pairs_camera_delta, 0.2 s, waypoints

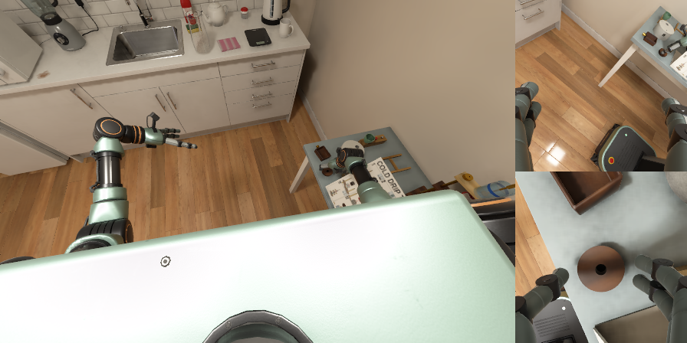R 394 -11 945, 2 22 97, 100 7 -3, 70, tips 0 -44 146, 12 43 147, -12 43 147. L -299 -131 699, 65 -5 76, 69 46 -56, 126, tips 0 75 145, 12 -74 147, -12 -74 147. Base. Camera 890, 0 -43 -90

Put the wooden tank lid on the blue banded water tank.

R: position x=+0 y=+7 z=+16 rotation rx=+0.4 ry=+0.1 rz=+0.0 grip=-6 thumb thumb_x=+0 thumb_y=+4 thumb_z=+0 index index_x=+0 index_y=-3 index_z=+0 middle middle_x=+0 middle_y=-3 middle_z=+0 | L: position x=+0 y=+0 z=+0 rotation rx=+0.1 ry=+0.0 rz=+0.0 | base forward=+0 left=+0 turn_left=+0.0
